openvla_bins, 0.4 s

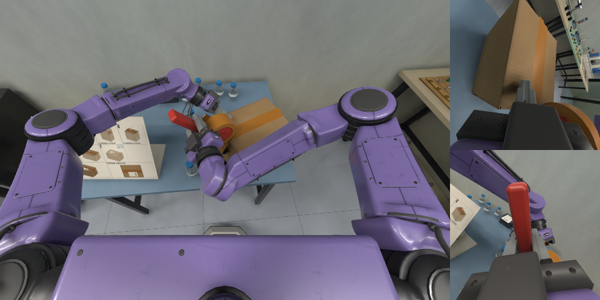R -94 -81 512, -38 -74 56, 68 -63 -37, 28. L 11 -125 658, 77 45 45, 35 29 -89, 0. Base. Head 0 60. Camera 757, 0 -50 -87

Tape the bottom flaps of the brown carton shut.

123 98 84 118 112 138 32 128 128 128 128 128 128 0 128 128 128 128 128
